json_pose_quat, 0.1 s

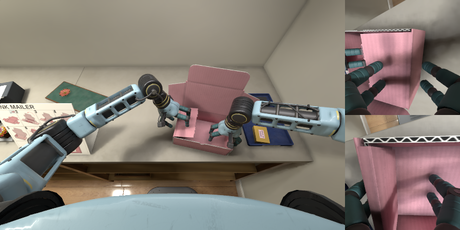R 364 -230 18, -1 -4 -100, 23 97 -4, 92, tips 19 -54 131, 19 54 131, -19 54 131, -19 -54 131. L 411 -32 82, -11 -47 -87, 20 85 -49, 63, tips 19 40 123, 19 -40 123, -19 -38 123, -19 40 124. Base. Head 0 58. Camera 119 -1 606, 53 0 -85, 0 -100 0
{"right": {"position": [0.364, -0.230, 0.018], "rotation": [0.004, -0.116, -0.993, 0.020], "gripper": 0.092, "thumb": [0.019, -0.054, 0.131], "index": [0.019, 0.054, 0.131], "middle": [-0.019, 0.054, 0.131], "ring": [-0.019, -0.054, 0.131]}, "left": {"position": [0.411, -0.032, 0.082], "rotation": [0.031, -0.112, -0.961, 0.250], "gripper": 0.063, "thumb": [0.019, 0.040, 0.123], "index": [0.019, -0.040, 0.123], "middle": [-0.019, -0.038, 0.123], "ring": [-0.019, 0.040, 0.124]}, "base": [0.000, 0.000, 0.000], "head": [-0.001, 1.011]}

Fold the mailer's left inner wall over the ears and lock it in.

{"right": {"position": [0.363, -0.231, 0.008], "rotation": [0.005, -0.116, -0.992, 0.043], "gripper": 0.095, "index": [0.019, 0.057, 0.132], "middle": [-0.019, 0.053, 0.131]}, "left": {"position": [0.411, -0.038, 0.072], "rotation": [0.030, -0.111, -0.967, 0.228], "gripper": 0.064, "middle": [-0.019, -0.041, 0.124], "ring": [-0.019, 0.040, 0.123]}}
